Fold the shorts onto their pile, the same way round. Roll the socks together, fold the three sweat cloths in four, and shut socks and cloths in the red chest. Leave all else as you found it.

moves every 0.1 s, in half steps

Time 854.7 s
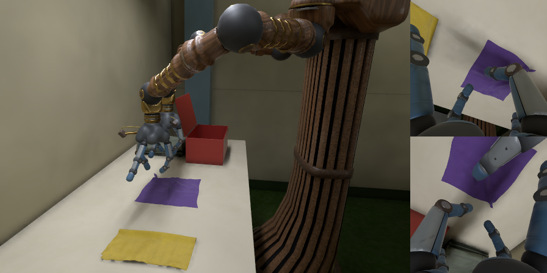C516 R456597532500600500406500534044t500468679i646500658m500532679r354500658e492470613 L451597476500600500408500539044t500532678i644500660m500468679r354500657e521480413

R511522500 L512522502500498500500
R517546495 L520546503500496500500
R520556492 L524556504
R520554492e500556489 L524554504499498502500e499526504
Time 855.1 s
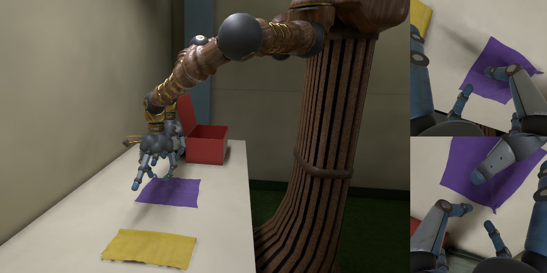C516 R459607530500600500406500534044t500468679i646500658m500532679r354500658e492476611 L455607476501600500407501538044t500532678i644500660m500468679r354500657e521485414

R521554495e501566496 L524554504499496502500e501538503
R520554497 L523552506e503548503
R518550496 L521548506
R514544497 L516544504
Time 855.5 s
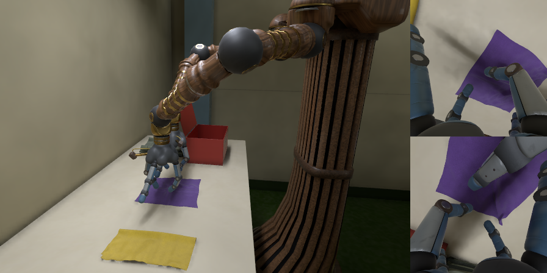C516 R463619529500600500406500534044t500468679i646500658m500532679r354500658e492487609 L459619477500600500407500536044t500532678i644500660m500468679r354500657e522492414

R513542498 L514542503
R513540498 L514540503
R508530501 L508530503
R503520503 L504518501
